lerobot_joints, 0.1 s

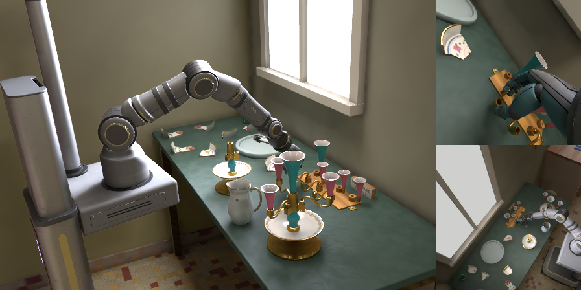R joints 23 58 20 83 -24 7 -1, 625 -52 76, 0 0 -100, 100 10 0, 33, tips 12 17 105, 20 62 106, 5 62 105. Torso joints 566. Base. Camera -256 -1151 761, 44 81 -38, 86 -50 -7
{"j1.pos": 23.4, "j2.pos": 57.9, "j3.pos": 19.8, "j4.pos": 82.5, "j5.pos": -23.7, "j6.pos": 6.8, "j7.pos": -0.9, "grip.pos": 41, "thumb_x.pos": 12.4, "thumb_y.pos": 16.5, "thumb_z.pos": 104.8, "index_x.pos": 20.2, "index_y.pos": 61.9, "index_z.pos": 105.7, "middle_x.pos": 5.4, "middle_y.pos": 61.7, "middle_z.pos": 105.4, "t1.pos": 565.9, "forward.pos": 0.0, "left.pos": 0.0, "turn_left.pos": 0.0}

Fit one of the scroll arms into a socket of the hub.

{"j1.pos": 22.8, "j2.pos": 61.0, "j3.pos": 18.9, "j4.pos": 80.7, "j5.pos": -23.9, "j6.pos": 5.5, "j7.pos": -1.0, "grip.pos": 31, "thumb_x.pos": 12.9, "thumb_y.pos": 20.5, "thumb_z.pos": 104.3, "index_x.pos": 20.2, "index_y.pos": 58.9, "index_z.pos": 105.2, "middle_x.pos": 5.4, "middle_y.pos": 59.7, "middle_z.pos": 104.9, "t1.pos": 565.9, "forward.pos": -0.1, "left.pos": 0.0, "turn_left.pos": 0.0}
